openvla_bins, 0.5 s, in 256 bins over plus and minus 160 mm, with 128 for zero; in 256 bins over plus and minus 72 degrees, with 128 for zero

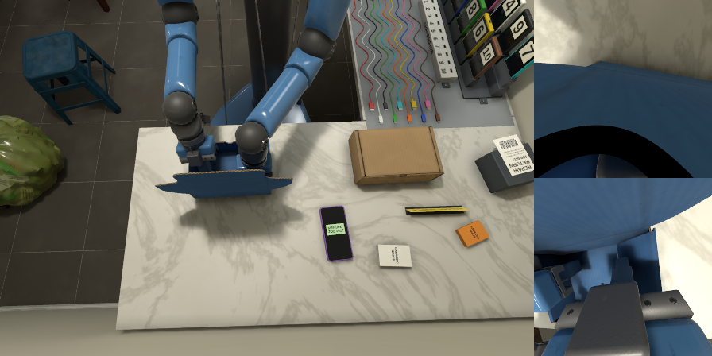R -169 -8 836, 15 69 71, -99 10 12, 0. L -33 11 880, 1 47 88, -100 5 -1, 0. Base. Camera 857, -1 -31 -95

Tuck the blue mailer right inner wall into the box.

115 140 149 118 106 136 0 128 130 129 128 128 128 8 128 128 128
